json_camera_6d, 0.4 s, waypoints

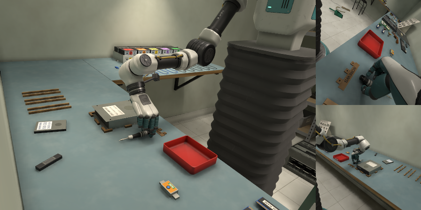R -38 95 810, -10 91 39, 61 37 -70, 16, tips 15 25 124, 15 68 125, 6 43 74, -10 41 66, -22 39 59. Base. Camera 1226, 9 -91 -40
{"arm": {"position": [-0.038, 0.095, 0.810], "rotation": [0.784, -0.175, 0.596, 0.614, 0.367, -0.699], "gripper": 0.016, "thumb": [0.015, 0.025, 0.124], "index": [0.015, 0.068, 0.125], "middle": [0.006, 0.043, 0.074], "ring": [-0.010, 0.041, 0.066], "little": [-0.022, 0.039, 0.059]}, "base": [0.000, 0.000, 0.000]}

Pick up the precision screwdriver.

{"arm": {"position": [-0.038, 0.095, 0.811], "rotation": [0.784, -0.175, 0.596, 0.613, 0.368, -0.699], "gripper": 0.006, "thumb": [0.015, 0.033, 0.124], "index": [0.015, 0.061, 0.126], "middle": [0.006, 0.043, 0.074], "ring": [-0.010, 0.041, 0.066], "little": [-0.022, 0.039, 0.059]}, "base": [0.000, 0.000, 0.000]}
